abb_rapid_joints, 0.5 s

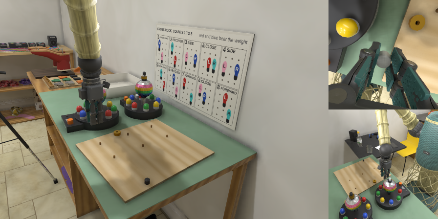R joints 142 19 29 124 -54 -41 63, 597 -109 905, 0 0 -100, -7 -100 0, 21. Torso joints 567. Camera 214 -872 1305, 66 64 -39, 71 -70 5
MoveAbsJ [142.0,19.1,28.7,123.6,-53.8,-40.7,63.5], vmax, fine, tool0;
g_MoveTo 21.0;
Set_torso [567.0];

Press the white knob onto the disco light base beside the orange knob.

MoveAbsJ [144.4,9.2,36.5,123.7,-44.5,-39.5,77.0], vmax, fine, tool0;
g_MoveTo 1.0;
